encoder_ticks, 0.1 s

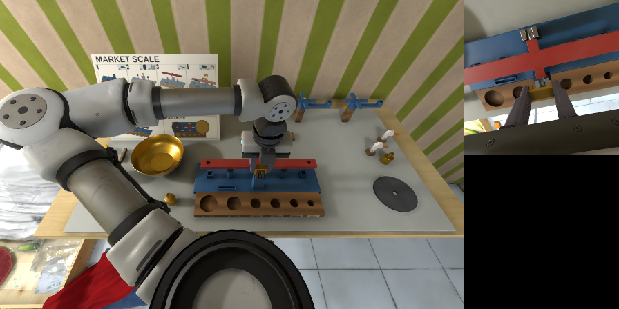R joints -57 105 80 138 73 86 -81, 545 -79 142, 0 0 -100, 0 -100 0, 33. Torso joints 652. Base. Head 0 52. Camera 245 0 586, 61 0 -79, 0 -100 0
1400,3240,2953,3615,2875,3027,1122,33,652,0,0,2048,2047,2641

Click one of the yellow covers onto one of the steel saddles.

1400,3238,2958,3617,2880,3024,1122,0,652,0,0,2048,2046,2640
